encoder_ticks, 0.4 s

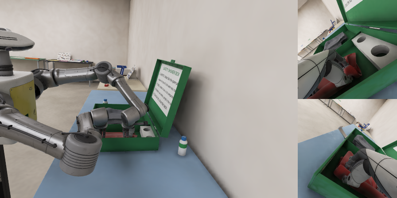R joints 70 41 -79 129 63 -47 16, 448 75 38, 0 7 -100, 0 100 7, 17, tips 16 33 135, 25 66 135, 6 66 135, -12 67 131. L joints 105 20 -116 68 -78 93 -30, 626 74 38, 0 6 -100, 0 -100 -6, 12, tips 16 -37 135, 25 -65 135, 6 -65 135, -12 -64 131. Torso joints 626. Base. Camera 529 -874 557, 19 95 -26, 98 -18 8
2847,2511,1151,3513,2770,1513,2232,17,16,33,135,25,66,135,6,66,135,-12,67,131,3238,2275,723,2818,1159,3104,1704,12,16,-37,135,25,-65,135,6,-65,135,-12,-64,131,626,0,0,2048

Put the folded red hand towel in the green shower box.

2853,2508,1151,3514,2770,1506,2236,25,16,30,134,25,71,135,6,72,135,-12,71,131,3239,2277,723,2821,1159,3104,1705,16,16,-37,132,24,-70,133,5,-68,133,-11,-70,131,626,0,0,2048
